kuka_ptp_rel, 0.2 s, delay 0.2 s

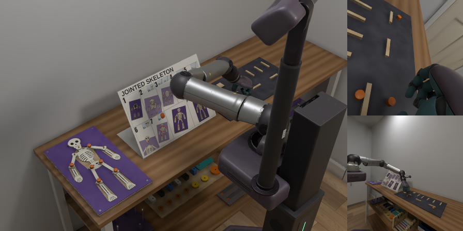R joints -17 89 -72 91 58 46 55, 466 -324 44, 0 0 -100, -37 -93 0, 12, tips 17 28 106, 18 66 108, 6 44 74, -10 40 66, -21 39 59. Torso joints 739. Base. Camera -569 975 1364, 57 -49 -66, -65 -76 0

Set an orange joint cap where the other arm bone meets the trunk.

PTP_REL {A1 1.16, A2 0.74, A3 0.34, A4 -1.37, A5 0.14, A6 -0.26, A7 0.28}
GRIP(12.0)
